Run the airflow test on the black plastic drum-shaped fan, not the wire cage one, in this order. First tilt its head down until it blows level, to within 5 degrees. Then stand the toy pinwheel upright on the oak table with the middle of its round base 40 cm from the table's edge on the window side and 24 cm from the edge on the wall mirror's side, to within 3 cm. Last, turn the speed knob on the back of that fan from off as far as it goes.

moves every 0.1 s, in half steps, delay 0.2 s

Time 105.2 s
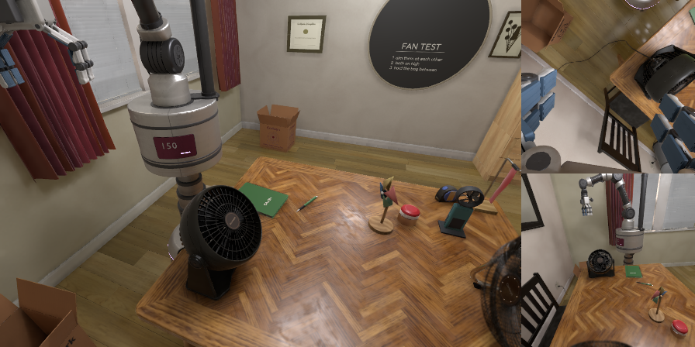C533 R396528382500600500598500518120e409448461

hold
R500504500
R500512500e500512500
R500526500e500528500
R500540500e500542500
R500552500e500546500
R500558500e499546498
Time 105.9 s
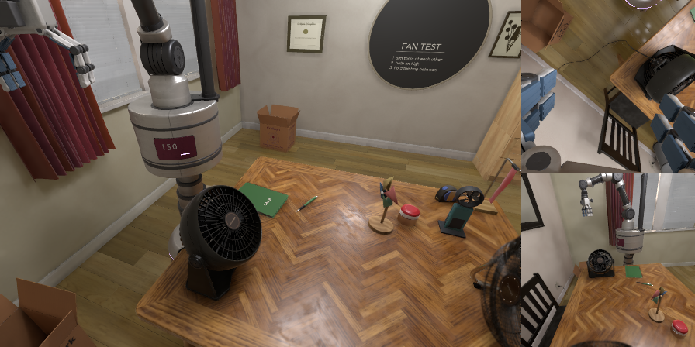C533 R396530382500600500598500518120e409450461

R500554500e499546498
R500548500e500546500
R500544500e501546502
R500544500e501546502
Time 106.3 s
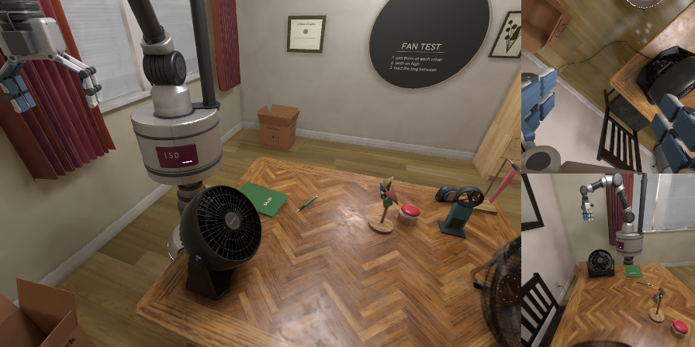C533 R396541382500600500598500518120e409459461

R500544500e500546500
R500544500e500546500
R500546500e500546500
R500544500e500546500
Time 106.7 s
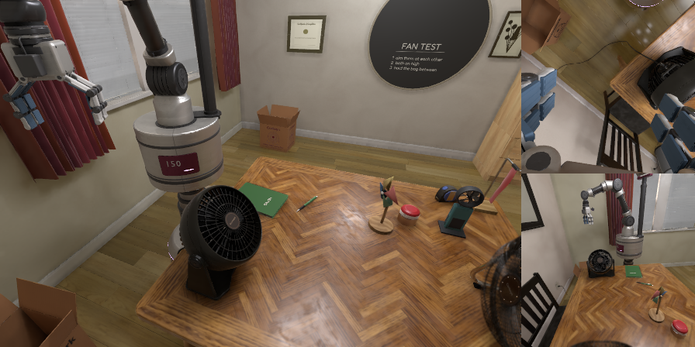C533 R396550382500600500598500518120e409468461

R500546500e500546500
R500544500e500546500
R500546500e500546500
R500542500e500546500
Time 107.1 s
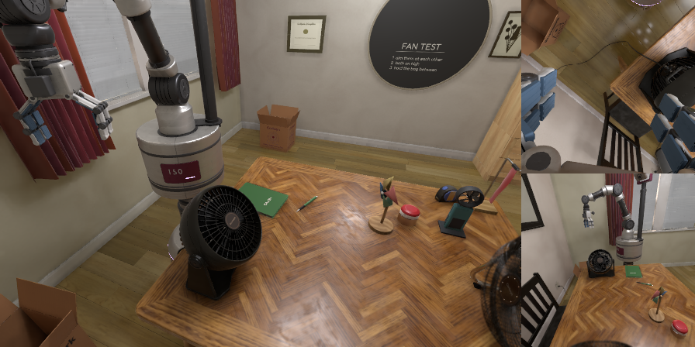C533 R396558382500600500598500518120e409477461

R500532500e501544502
R500518500e501530502
hold
hold
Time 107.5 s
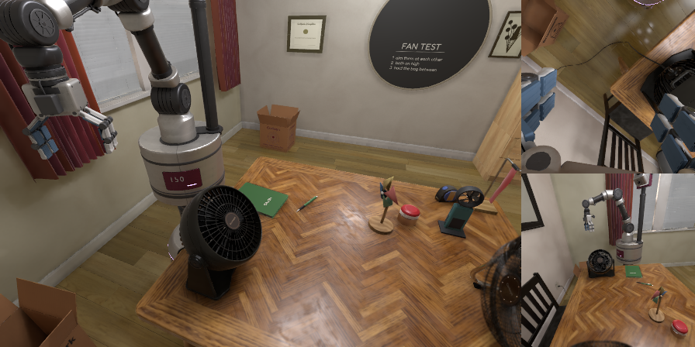C533 R396567382500600500598500518120e409486461

hold
hold
hold
R520502498496504501460
